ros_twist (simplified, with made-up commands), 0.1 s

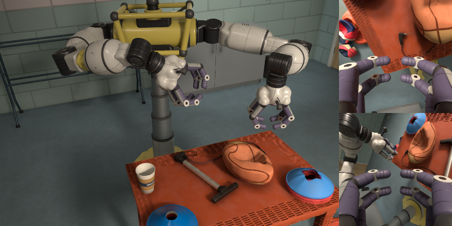R 678 259 1064, -27 71 -65, 63 -38 -68, 26, tips 29 -26 211, 29 26 211, -29 26 211, -29 -26 211. L 608 595 847, -11 0 -99, 0 -100 0, 29, tips 29 28 210, 29 -27 210, -29 -27 211, -29 27 211. Camera 1855 216 1639, -86 -7 -50, -6 100 -4

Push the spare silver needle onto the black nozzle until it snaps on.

right_twist: {linear: {x: 0.000, y: 0.000, z: 0.000}, angular: {x: 0.00, y: 0.00, z: 0.00}}
right_gripper: {position: 0.026}
right_thumb: {thumb_x: 0.000, thumb_y: 0.000, thumb_z: 0.000}
right_index: {index_x: 0.000, index_y: 0.000, index_z: 0.000}
right_middle: {middle_x: 0.000, middle_y: 0.000, middle_z: 0.000}
right_ring: {ring_x: 0.000, ring_y: 0.000, ring_z: 0.000}
left_twist: {linear: {x: -0.028, y: 0.019, z: 0.084}, angular: {x: 0.00, y: 0.00, z: 0.00}}
left_gripper: {position: 0.029}
left_thumb: {thumb_x: 0.000, thumb_y: 0.000, thumb_z: 0.000}
left_index: {index_x: 0.000, index_y: 0.000, index_z: 0.000}
left_middle: {middle_x: 0.000, middle_y: 0.000, middle_z: 0.000}
left_ring: {ring_x: 0.000, ring_y: 0.000, ring_z: 0.000}
